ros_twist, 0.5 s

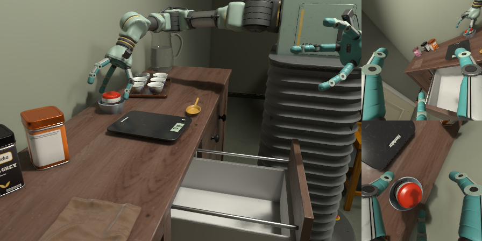R 365 -658 905, 56 -19 -80, 10 -95 29, 124, tips 0 -70 147, 61 35 147, -61 35 147. L 429 -40 1073, 52 -85 -7, -85 -52 -6, 142, tips 0 82 147, 71 -41 147, -71 -41 147. Camera 1231 -101 1211, -87 -30 -39, -32 95 0

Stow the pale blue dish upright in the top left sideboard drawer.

right_twist: {linear: {x: 0.006, y: -0.001, z: -0.055}, angular: {x: 0.04, y: 0.11, z: -0.03}}
right_gripper: {position: 0.128}
right_thumb: {thumb_x: 0.000, thumb_y: 0.002, thumb_z: 0.000}
right_index: {index_x: 0.000, index_y: 0.000, index_z: 0.000}
right_middle: {middle_x: 0.000, middle_y: 0.000, middle_z: 0.000}
left_twist: {linear: {x: 0.000, y: 0.000, z: 0.000}, angular: {x: 0.00, y: 0.00, z: 0.00}}
left_gripper: {position: 0.142}
left_thumb: {thumb_x: 0.000, thumb_y: 0.000, thumb_z: 0.000}
left_index: {index_x: 0.000, index_y: 0.000, index_z: 0.000}
left_middle: {middle_x: 0.000, middle_y: 0.000, middle_z: 0.000}
